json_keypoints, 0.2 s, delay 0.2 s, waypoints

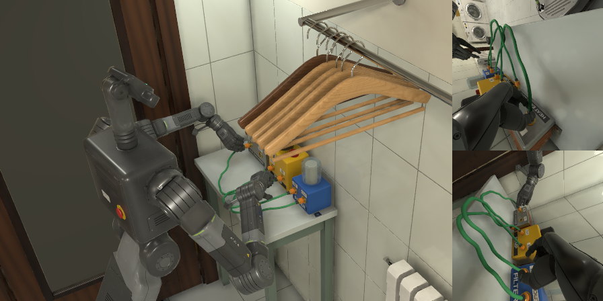R 463 -22 909, 60 0 -80, 44 84 33, 19, tips 15 23 124, 15 71 125, 6 44 74, -10 40 66, -21 39 60. L 611 333 867, 76 -9 -65, 37 87 32, 0, tips 18 -40 124, 17 -60 126, 7 -45 62, -10 -43 56, -22 -42 51. Base. Camera -485 -1259 2163, 45 70 -56, 80 -59 -10
{"right": {"points": [391.4, -22.0, 1005.6, 454.5, -38.6, 902.9, 471.8, -5.6, 915.8], "thumb": [15.2, 23.0, 124.2], "index": [15.0, 71.0, 125.4], "middle": [6.4, 43.7, 74.1], "ring": [-9.6, 40.3, 65.7], "little": [-21.0, 38.8, 59.9]}, "left": {"points": [520.4, 343.5, 944.7, 615.0, 342.0, 870.2, 607.5, 324.6, 863.7], "thumb": [18.4, -39.5, 123.6], "index": [17.0, -60.3, 126.2], "middle": [6.8, -44.9, 62.4], "ring": [-10.0, -43.0, 56.1], "little": [-22.0, -41.8, 51.2]}, "base": [0.0, 0.0, 0.000]}

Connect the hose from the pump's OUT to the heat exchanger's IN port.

{"right": {"points": [390.3, -21.3, 1005.5, 453.8, -38.9, 903.2, 471.3, -5.2, 916.1], "index": [15.0, 71.4, 125.1], "middle": [6.4, 44.0, 73.7], "ring": [-9.7, 40.1, 65.3], "little": [-20.7, 38.7, 59.9]}, "left": {"points": [540.6, 341.3, 950.0, 635.2, 340.6, 875.5, 627.7, 323.0, 868.9], "thumb": [17.0, -54.2, 118.3], "index": [19.1, -40.9, 119.1], "middle": [6.7, -45.0, 63.3], "ring": [-9.8, -43.3, 55.6], "little": [-21.3, -41.0, 50.8]}, "base": [-0.1, 0.1, 0.001]}
